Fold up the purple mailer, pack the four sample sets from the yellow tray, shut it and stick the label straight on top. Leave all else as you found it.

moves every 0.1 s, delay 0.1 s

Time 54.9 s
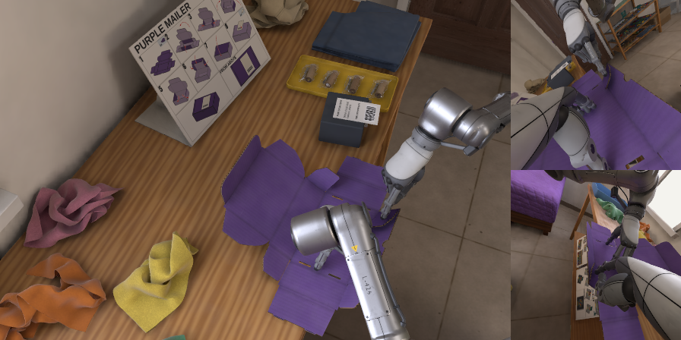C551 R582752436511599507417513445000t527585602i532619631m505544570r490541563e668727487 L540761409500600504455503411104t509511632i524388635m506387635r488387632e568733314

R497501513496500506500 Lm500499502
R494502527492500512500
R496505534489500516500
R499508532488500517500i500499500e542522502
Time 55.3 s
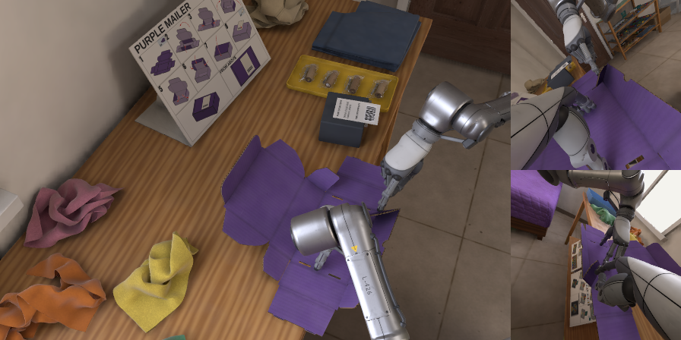C551 R580752443500600500417501445000t527585602i532619631m505544570r490541563e674729489 L540761409500600504455503411104t509511632i524388635m506387635r488387632e568733314

R504512529488500517500e545524499
R509514528490502516500i499500500e547523497
R519511523493508513500e550520495
R527507518495514509500i500501500e552520492
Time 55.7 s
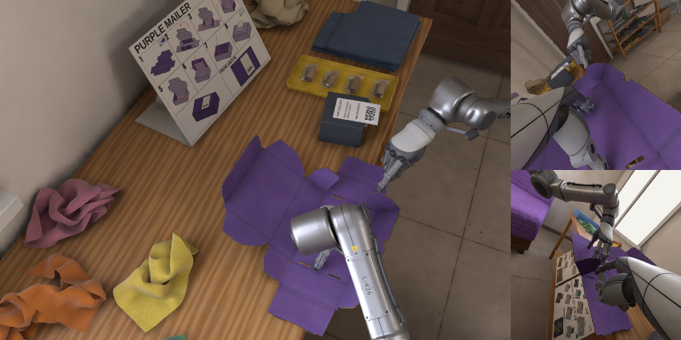C551 R582756454478596486419474448000t527585602i531618631m505544570r490541563e692738489 L540761409500600504455503411104t509511632i524388635m506387635r488387632e568733314

R531505513496518507500
R530506509497519506500
R527510504498519505500
R524515500499519504500
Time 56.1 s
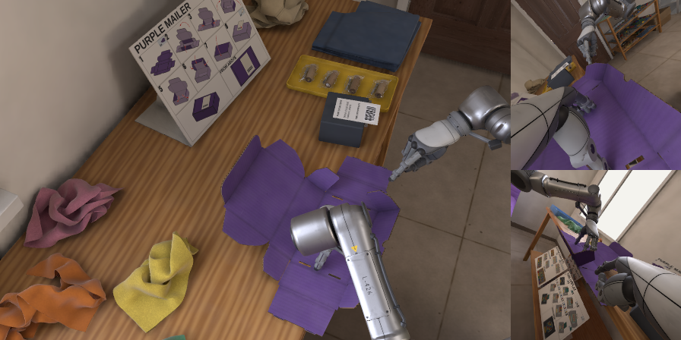C551 R594758459465593488412463471000t527585602i531619631m505544570r490541563e713746484 L540761409500600504455503411104t509511632i524388635m506387635r488387632e568733314

R520518496500520503500
R517521493500519502500
R513523494500516502500
R509526495500512502500
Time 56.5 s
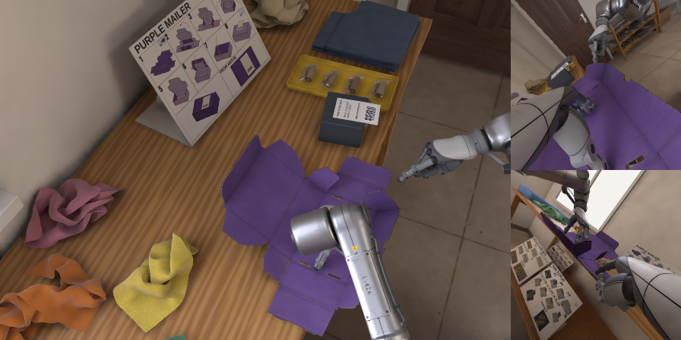C551 R602766458459591497409459495000t527585602i531619631m505544570r490541563e725762468 L540761409500600504455503411104t509511632i524388635m506387635r488387632e568733314

R503530496501507501500
R498532498
R491527501
R487519503
